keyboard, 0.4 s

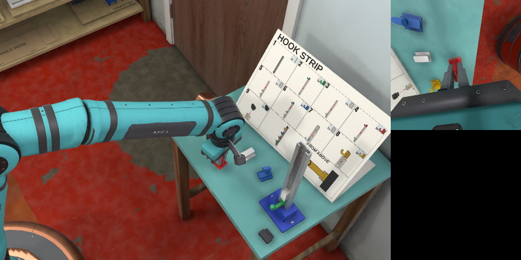R 66 1184 670, 0 100 5, -72 3 -70, 10. Camera 1243, 0 84 54, 100 0 0

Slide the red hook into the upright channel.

> d22 r83 s18 i22 e16 l3 x10
